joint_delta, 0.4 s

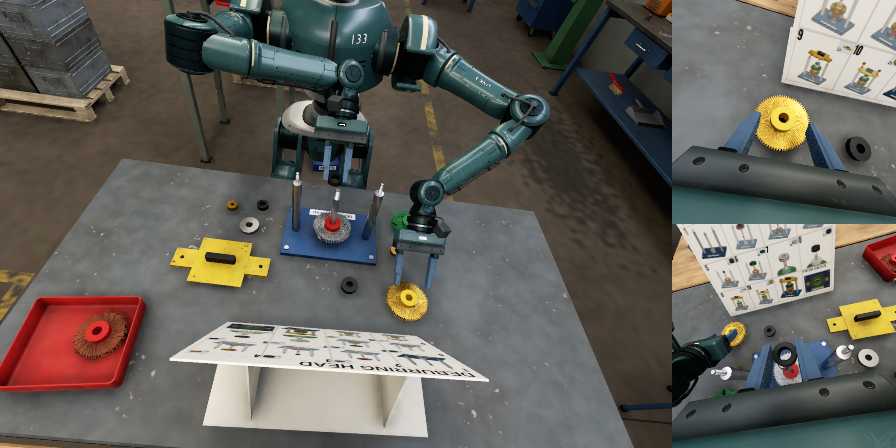R joints 106 7 -97 117 -121 94 -70, 425 45 227, 72 2 -70, 2 -100 0, 31. L joints 85 55 -111 108 -152 50 -96, 564 258 58, 72 0 -69, 1 -100 1, 64. Torso joints 429. Base. Camera 949 25 713, -63 5 -78, -7 99 12

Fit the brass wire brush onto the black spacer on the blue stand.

R484472484492484504526489 L500500500500500499500500 B500500500
